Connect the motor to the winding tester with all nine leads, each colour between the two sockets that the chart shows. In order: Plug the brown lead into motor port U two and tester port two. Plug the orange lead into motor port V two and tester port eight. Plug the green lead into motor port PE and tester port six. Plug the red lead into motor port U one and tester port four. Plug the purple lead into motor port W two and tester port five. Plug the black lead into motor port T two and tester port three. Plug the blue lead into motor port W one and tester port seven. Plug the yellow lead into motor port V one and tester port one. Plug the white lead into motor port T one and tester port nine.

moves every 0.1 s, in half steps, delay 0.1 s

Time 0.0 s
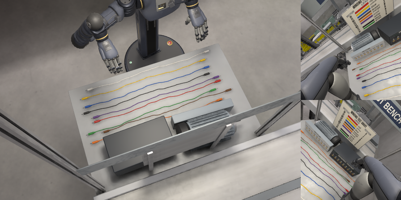C568 R445821431500600500549500413096t515488623i521606624m504606625r487607622l472604602e396839473 L543825475500600500451500587096t515512623i521394624m504394625r487393622l472396602e599807527

hold
B500500502
B500500509
B500500518
B500500528
R504500500 L504500502 B500500537
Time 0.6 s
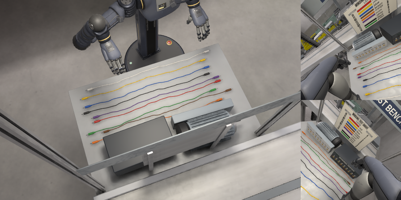C568 R450821429500600500552500415096t515488623i521606624m504606625r487607622l472604602e399839471 L546825476500600500448500585096t515512623i521394624m504394625r487393622l472396602e600807529

R504500500 B500500545
R504498500 B500500552
B500500559
B500500566
L504500503 B500500571
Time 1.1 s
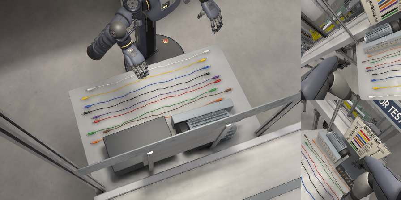C568 R478820423500600500567500426096t515488623i521606624m504606625r487607622l472604602e418839455 L564825488500600500433500574096t515512623i521394624m504394625r487393622l472396602e606807548

R503500503 B500500575
B500500579
B500500582
B500500584
B500500584
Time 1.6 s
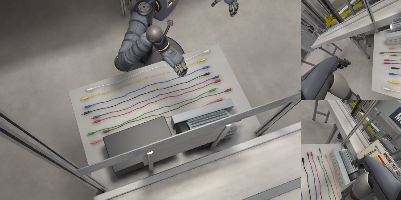C568 R522821425500600500585500448096t515488623i521606624m504606625r487607622l472604602e455839439 L586825511500600500415500552096t515512623i521394624m504394625r487393622l472396602e609807580

B500500584
B500500582
B500500580
B500500577
B500500572
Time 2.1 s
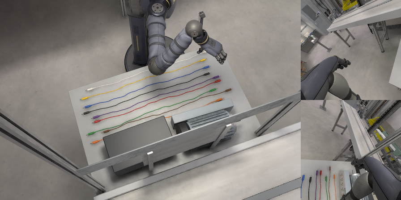C568 R566821440500600500597500476096t515488623i521606624m504606625r487607622l472604602e497839433 L601825541500600500403500524096t515512623i521394624m504394625r487393622l472396602e602807614

B500500567
B500500561
B500500554
R499500498 L499500498 B500500546
B500500538
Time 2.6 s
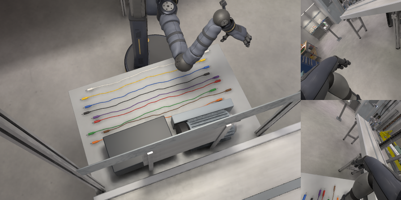C568 R595821459500600500600500499096t515488623i521606624m504606625r487607622l472604602e531839437 L606825566500600500400500501096t515512623i521394624m504394625r487393622l472396602e590807639

R498500497 B500500529
L499498498 B500500520
B500500511
R496500497 L498500496 B497500504
B488500500
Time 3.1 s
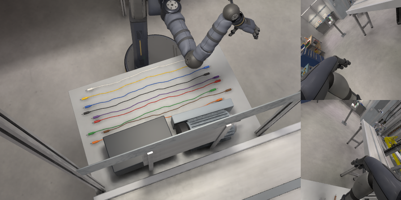C568 R604821468500600500600500507096t515488623i521606624m504606625r487607622l472604602e544839441 L606825575500600500400500493096t515512623i521394624m504394625r487393622l472396602e583807647

B473500500
B459500500
B449500500
L487494502 B442500500
B440500500
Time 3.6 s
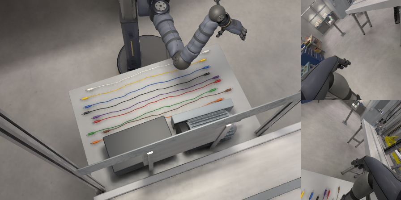C568 R584821466500600500600500507096t515488623i521606624m504606625r487607622l472604602e528839440 L587825573500600500400500493096t515512623i521394624m504394625r487393622l472396602e567807646

B442500500
B449500501
B459500501
B473500500
B487500499
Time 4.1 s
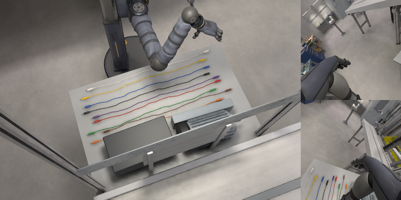C568 R557820464500600500600500507096t515488623i521606624m504606625r487607622l472604602e500839438 L559824571500600500400500493096t515512623i521394624m504394625r487393622l472396602e539807644

B497500497
B501500490
B501500481
B500500472
B500500465
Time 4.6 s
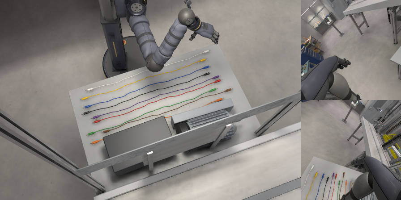C568 R553821461500600500600500503096t515488623i521606624m504606625r487607622l472604602e494839437 L559825567500600500400500497096t515512623i521394624m504394625r487393622l472396602e538807642

R495498498 L495498496 B500500458
B500500451
R502500499 B500500444
B500500438
B500500433
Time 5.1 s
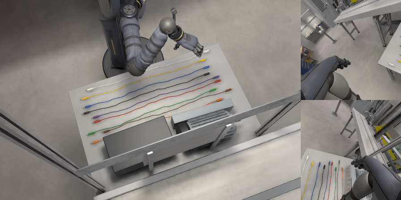C568 R531821444500600500599500486096t515488623i521606624m504606625r487607622l472604602e471839431 L556825548500600500401500514096t515512623i521394624m504394625r487393622l472396602e548807626

B500500429
R497500500 B500500424
L500500500 B500500421
B500500418
B500500416
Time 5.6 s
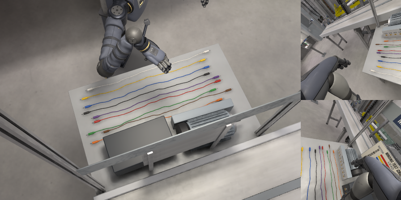C568 R493821426500600500591500459096t515488623i521606624m504606625r487607622l472604602e433839430 L546825519500600500409500541096t515512623i521394624m504394625r487393622l472396602e559807597

B500500415
B500500415
B500500415
B500500416
B500500418
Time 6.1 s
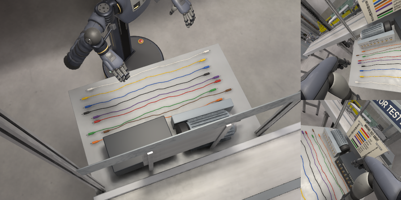C568 R446821419500600500574500433096t515488623i521606624m504606625r487607622l472604602e390839442 L525825491500600500426500567096t515512623i521394624m504394625r487393622l472396602e562807562

B500500421
B500500425
B500500429
B500500434
B500500440
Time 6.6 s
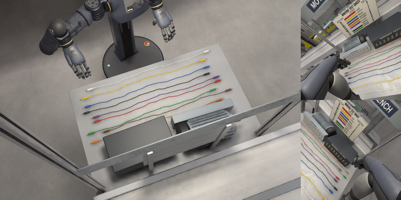C568 R404821426500600500553500415096t515488623i521606624m504606625r487607622l472604602e356839464 L500825473500600500447500585096t515512623i521394624m504394625r487393622l472396602e554807530

B500500446
B500500453
R504500500 B500500460
L504500502 B500500468
B500500475
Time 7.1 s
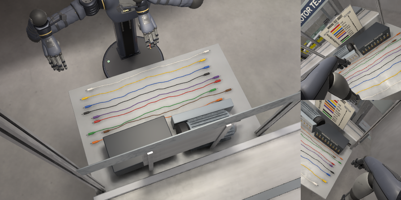C568 R379821436500600500537500407096t515488623i521606624m504606625r487607622l472604602e337839483 L481825466500600500463500593096t515512623i521394624m504394625r487393622l472396602e545807511

B500500483
R504498499 B500500492
hold
hold
hold
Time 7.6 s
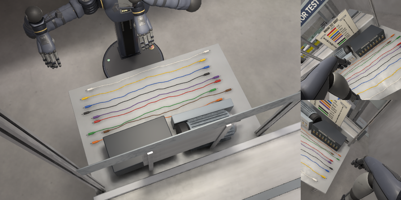C568 R374821439500600500533500406096t515488623i521606624m504606625r487607622l472604602e333839489 L477825465500600500467500594096t515512623i521394624m504394625r487393622l472396602e542807506

hold
hold
E503499
E521493
E551483
E580473
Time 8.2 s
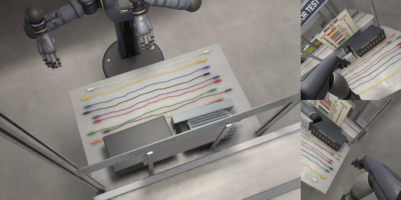C568 R374820439500600500533500406096t515488623i521606624m504606625r487607622l472604602e333839489 L477825465500600500467500594096t515512623i521394624m504394625r487393622l472396602e542807506

E596468
E590470
E563479
hold
hold
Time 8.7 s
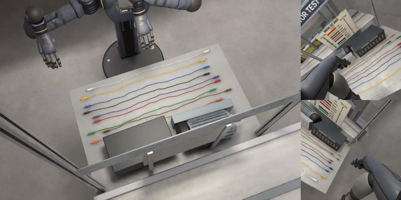C568 R374820439500600500533500406096t515488623i521606624m504606625r487607622l472604602e333839489 L477825465500600500467500594096t515512623i521394624m504394625r487393622l472396602e542807506

hold
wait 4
Li499500500m500504500
Li498500500m500524497r500516501l500505502
Li496500500m501551480r500543492l502529507
Li495500500m502555456r502562465l506558491
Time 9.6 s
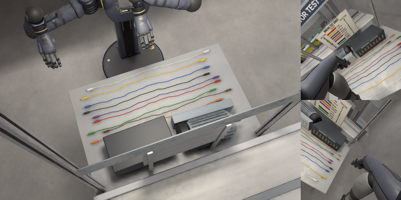C568 R374820439500600500533500406096t515488623i521606624m504606625r487607622l472604602e333839489 L477825465500600500467500594096t515512623i520394624m504401625r487397622l472397603e542807506

Lm502534456r503548448l507559463
Lm501512473l505533455
Lr501504480l501507467
Lm500501495l500500489
Lr500499495l500500495
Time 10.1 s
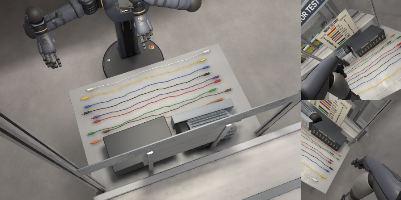C568 R374820439500600500533500406096t515488623i521606624m504606625r487607622l472604602e333839489 L477825465500600500467500594071t515512623i515396624m506456578r490460571l479461565e542807506

Ri499500500m500496500 Lr500499496
Ri497500500m500476497r500484501l500495502 Lr500500498
Ri496500500m501449480r500456492l502471507 Lr500500499
Ri495500500m502445456r502438465l506442491
Rm502466456r503452448l507441463
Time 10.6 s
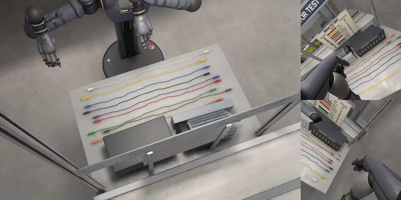C568 R374820439500600500533500406090t515488623i518606624m504579621r487587622l472595606e333839489 L477825465500600500467500594071t515512623i515396624m506456574r490460567l478461560e542807506

Rm501488473r502478457l505467455
Rl501493466
Rm500499495r500500495l500500489
Rr500500498l501500496
Rr500500498l501500498
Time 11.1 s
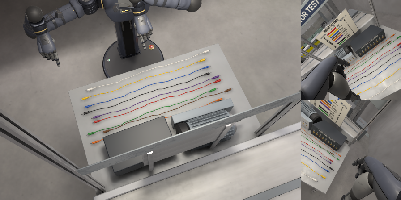C568 R374820439500600500533500406072t515488623i515605624m506544577r490539569l478539562e333839489 L477825465500600500467500594071t515512623i515396624m506456574r490460566l478461560e542807506

hold
Rr500500498
Rr500501499
Rr500501499
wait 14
R509512490499500502500t500506502i500488502e496498505 L518512495501500496500t500494501i500507501e517496512
R517524480498500506500t500512502i500483502e493498508 L540524492502500494500t500488501i500512501e534490525
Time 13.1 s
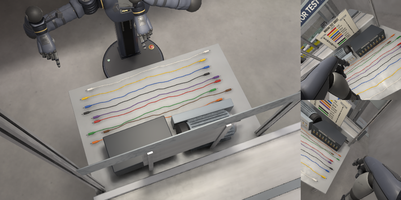C568 R374821439500600500533500406072t515488623i515605624m506544574r490540566l479539560e333839489 L477825464500600500467500594071t515512623i515397624m506456574r490460566l478461560e542807506

R526536470495500509500t500511501i500484501 L561534486501500490500t500487501i500511500e549482538
R534542465492500512500t500511500i500489500 L575542482502500486500t500487500i500506499e550474547
R540552458493500515500t500509500i500489500 L584550480503500484500t500488500i500508499e549476551
R542556453493500517500t500510500i500489500 L586552479504500482500t500487500i500512500e546494542
R543560451491500516500t500511500i500489500 L589552478504500482500t500487500i500512500e542516526
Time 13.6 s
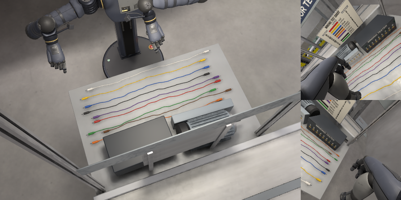C568 R382832429489599496533499406043t515505625i515582626m506544574r490540566l479539560e333840489 L496836460512599502467502594043t515492624i515414625m506456574r490460566l478461560e553803516

R543560451491500516500t500509500i500488500 L589554478504500482500t500489500i500512500e540528519
R543560451490502518500t500509500i500487500 L589556478504500482500t500491500i500512500
R545560451490502518500t500509500i500494500 L589554478504500482500t500492500i500512500
R545560451491500516500t500510500i500494500 L589554478504500482500t500491500i500505500
R543560451491500516500t500511500 L586554479502500482500t500492500i500506500
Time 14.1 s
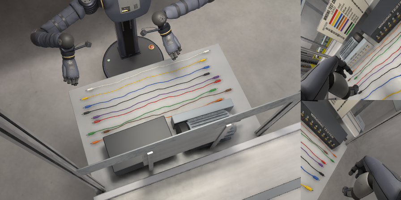C568 R392848416474596488532497405021t515519625i515566626m506544574r490540566l479539560e339845481 L520850454528596506468503595018t515477624i515432626m506456574r490460566l478461560e564809522

R543560451491500516500t500504499i501493499 L586554479502500482500t501493498i501511497m500500499r500500499l501500499e524524516
R542560453490500518500t501516495i502483494m500500498r500500497l500500498 L588554480504500482500t500499500i500503500m500501500r500500501l501500500
R543560451490500518500t500504499i500498499m500499500r500500499l500501500 L589552478504500480500t501492498i501508498r500500499l500500499
R543560451491500516500t501511498i501494498m500500498r500500498l500500499 L589554478502500480500t501482494i502515494m500500497r500500497l500499498
R543560451491500516500t501513496i502492496m500500497r500500497l500500497 L589554478502500482500t499500500i500501500m500499500r499500500l500499500
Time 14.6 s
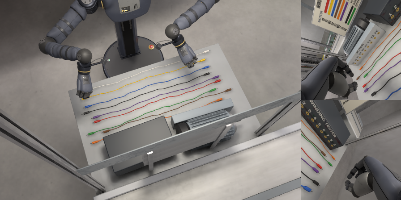C568 R403864402459589481533495406001t516533623i517555623m506543573r490540565l479539559e349852472 L544864448544589509468505595003t516467623i516442624m506457574r490460566l479461559e571817526

R542562453490500518500t500497502i499508502m500500501r500500501l500500501 L588554480502500482500t499507502i499491502r500500501l500500501
R543560451490500518500t499492503m500500502 L588554480504500482500m500500502r500500502
R543560451491500516500r500500502l500500502 L588556480504500482500
R543562451491500516500m500500501r500500501 L589556478502500482500i499498501
R540564452490500518500 L587554477502500482500
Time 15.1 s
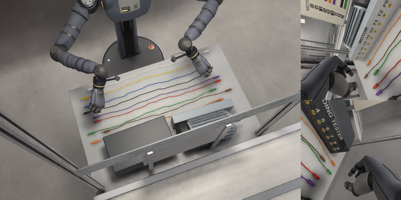C568 R414880388446580474533493406007t515531625i516563625m506544574r490540566l478539559e363859465 L569879443558581512469508595008t515470624i516437625m506456574r490460566l478461560e575826528

R537564455490500518500 L586556479504500482500
R536568459491500516500 L584560480504500482500
R530570463491500514500 L577568482502502482500e496534486
R526568470491500514500 L568574484502502482500e491532482
R520562477492500512500 L555572486501502484500
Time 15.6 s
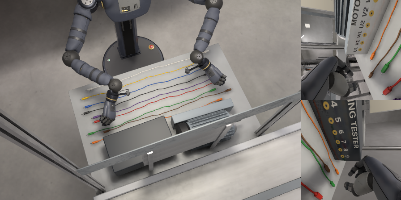C568 R423897377435569469534491407008t515531625i516563625m506544574r490540566l478539559e378866460 L592895438570570515471509595009t515470624i515436626m506456574r490460566l478461560e575835527

R516556482495500509500 L544564487502500488500
R511542485496500505500 L533552489501500492500
R507534490 L525540493
R504520495 L513522498
hold
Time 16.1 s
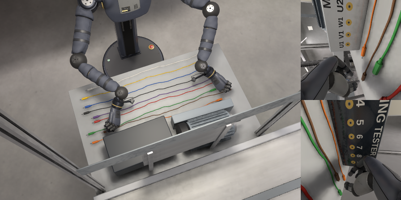C568 R426909373430564467535490407008t515531625i516563625m506544574r490540566l478539559e387872460 L602909435576563516472510595009t515470624i515436626m506456574r490460566l478461560e572844522

hold
hold
L500500500
hold
R500508500 L501510498500498500500
R501524498500502500500 L499524496500494500500
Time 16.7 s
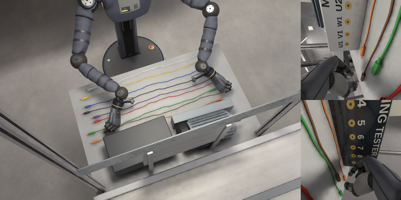C568 R427909373431564467535489407008t515531625i516563625m506544574r490540566l478539559e388872460 L602909435576564515472511595009t515470624i515436626m506456574r490460566l478461560e572844522

R501538498 L499536496500492500500
R500538500500502500500 L499538497
R499532502 L500530500
R502522501 L499522502
R502514501 L500514500
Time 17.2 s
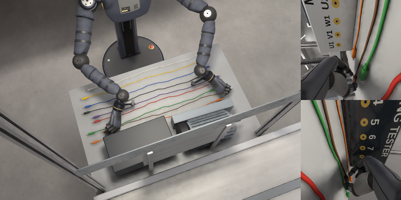C568 R427917372430564468533490406008t515531625i516563625m506544574r490540566l478539559e390875461 L602917434575564519468511594009t515470624i515436626m506456574r490460566l478461560e569850519

L500510500
R498508499t503499500
Rt504498500 Lt504501501
Rt505498500 Lt505501501
Lt506501501
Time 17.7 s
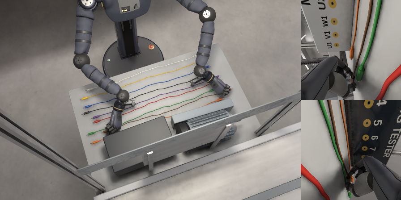C568 R427918373430564468534489406007t512531624i516563625m506544574r490540566l478539559e391876461 L602918434575563518468511594008t512469624i515436626m506456574r490460566l478461560e569851518

Rt505501501i500497500 Lt505498501i501504500
Rt503503501i500496500 Lt504496501i501506500
Ri500495500 Lt503495500i501506500
Rt503504500i500495500 Lt503494500i500506500
Rt503506500i501495500 L503508499t503493500i500503500
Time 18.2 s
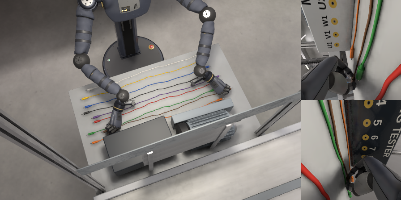C568 R427918373430564468534489406004t512532624i516560625m506544574r490540566l478539559e391876461 L602918434575563518468511594004t512467625i516441626m506456574r490460566l478461560e569851518

Ri500498500 Lt504495499i501505498
Rt504505499i501496499 Lt505491497i502509496m500500497r500500497l501499498
Rt504510497i501490497m500500498r500501498l501500498 Li502510496
Rt504511497i502488497m500500497r500500497 L501506498t504489497i501511497m500500497r500500497l501499497
R499500497m500500497l501500497 L500498500t504490497m500500497r500500497e501490498
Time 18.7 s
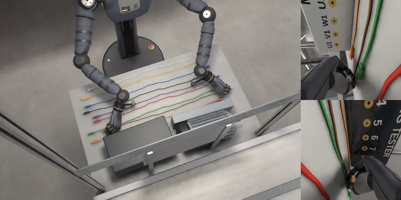C568 R427918373430564468534489406002t512534625i516557626m506544574r490540566l479539559e391876461 L602918434575563518468511594001t512465624i516442625m506456572r490460564l479460558e569851518

R499490497i502489496m500500497r500500497 L500490500m500500497r500500497l500500498
R498474499t504511497m500500497r500500497l501500497 L501474498t503491498i501509497m500500497r500500497l500500498
R498462499m500500497r500500497 L500464500t501494499i501506498m500500497r500500497l500500498
R499470502 L499470502r500499498l500499498
R499488502t503511497i501491497m500500497r500501497l500500498 L499488502m500500499
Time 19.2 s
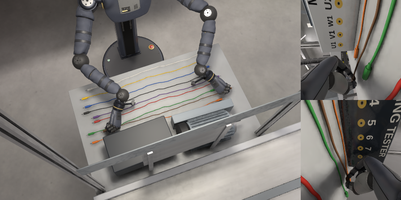C568 R427914372430564468534489406001t513534625i516556626m506544569r490540561l479539555e390874461 L602914434575564518468511594002t514466625i516443626m506456568r490460560l479460555e570847519

Rt503508498i501493498m500500497l500501498 Lr500499501l501500500
Rt502507498i501494498r500501499l500501499 L503500499
Rm500501500r499501501l500501501
Ri501493498m500500501 Lt500493498m500500501l500500501
hold
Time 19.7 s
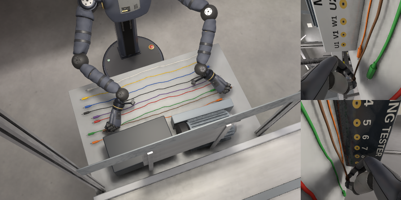C568 R427913372430564468533489406002t514534625i516556626m506544566r490541559l479540553e389874461 L602913434575564518468511594002t514466625i516443626m506456567r490459560l479460554e570847519

R499500502
hold
hold
hold
R503476509502492501500e482486496 L496478499502508501500
R509454518501482503500e463476497 L491458495503518499500
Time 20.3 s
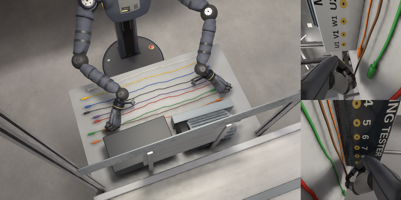C568 R427913373430564468534489406002t514534625i516557626m506544567r490541560l479541554e389874461 L602912434575564518468511594002t513466625i516443626m506456568r490459560l479459555e570847519

R516444524503472505500 L487450494504528499500
R521450526503466505500t500509498i501491497 L483456495507536498500
R531458522505464506500 L482462492507540498500
R540466521505462506500t501510498i502490497m500500499r500501499l500500499 L478468491506540500500e521468534
R548474519505462506500t502511497r500501498 L473472487506538500500
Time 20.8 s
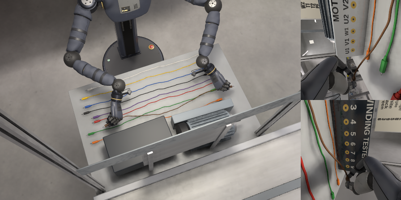C568 R432900378438562452556493418001t513534625i516556626m506544567r490541560l479541554e379868461 L599901432579562501494506600002t513466625i516443626m506456568r490459560l479459555e576839527

R551482518505462506500i502489497m500501498l500501498 L467478485505538497500
R552488514505462506500i501489496m500501498r500501498 L465484485505540497500
R553490512503462505500t502511497 L465488485507540498500
R554492515503462503500t502512497i501488496m500500498l500500499 L463490484506538500500
R553496517505462504500t502513496r500501499 L463494484506538500500
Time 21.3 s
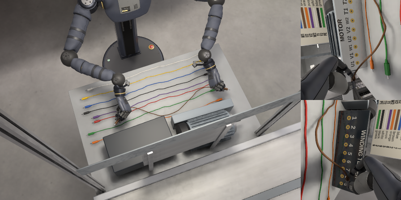C568 R446896381454561435582500442001t513534625i516556626m506545564r490542557l478542552e376865461 L590896427576561476530500595002t513466625i516443626m506456568r490459560l479459555e579834533

R551498516505462506500i502488496e501482496 L462496486507538498500t500492498i502508498l500500499e496480501
R553500519505462506500 L462500488507538498500i501507498e497480501
R552502521505462506500t503513496r500500499 L460502487505540497500t500493498i501506498e497488497
R552506523505462506500 L460504487506540500500e489476488
R550504520503462503500 L460506487506538500500e476456476
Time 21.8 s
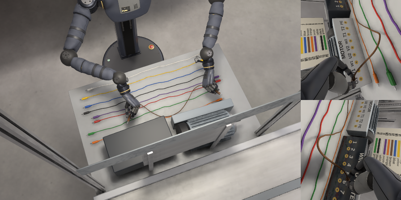C568 R461895386476562425596506474001t512534625i516556626m506545563r490543556l478541551e377862459 L579895422565562455561494579002t512466625i516443626m506456568r490459560l478459554e579830533

R546506519503464503500 L462506488507536498500
R538508514503470503500 L471508491505530497500l500500501
R531506510503476503500 L480504490503524499500
R527508508503480503500 L485508493504520501500e481488479
R529508509501480503500 L483510493504520499500e488502484
